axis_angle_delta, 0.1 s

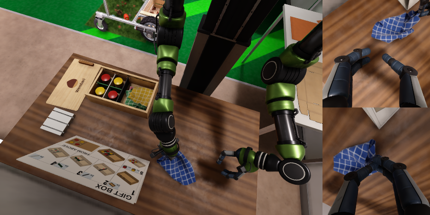R 475 -71 97, 9 0 -100, -58 -82 -5, 0, tips 0 -3 144, 12 1 145, -12 3 146. L 454 179 157, 34 -37 -86, -70 -71 4, 26, tips 0 22 146, 12 -21 147, -12 -21 147. Base. Camera 586 -105 813, -41 -8 -91, -34 94 7

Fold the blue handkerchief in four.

right position: 0.0 0.0 0.2; rotation: 0.02 0.19 0.98 0.4; thumb: 0.0 1.7 -1.0; index: 0.0 -1.3 -0.7; middle: 0.0 -1.5 -0.8
left gripper: 2.6; thumb: 0.0 0.0 0.0; index: 0.0 0.0 0.0; middle: 0.0 0.0 0.0
base: 0.0 0.0 0.0
